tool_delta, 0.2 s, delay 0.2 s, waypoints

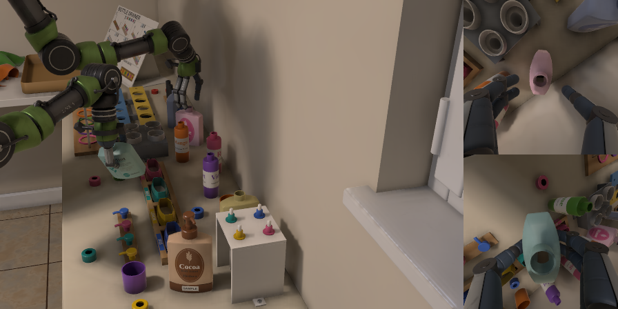R -304 669 1313, 6 88 47, 5 -47 88, 39, tips 0 -28 145, 12 28 146, -12 28 147. L -136 658 1692, -1 100 -1, 50 2 87, 67, tips 0 43 145, 12 -42 147, -12 -42 147. Base. Camera 812, 0 45 89, 100 0 0

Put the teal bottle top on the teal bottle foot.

R475509496527516437486t500510498i500491498m500490498 L501500500499500500501t500500500i500500500 B500500500
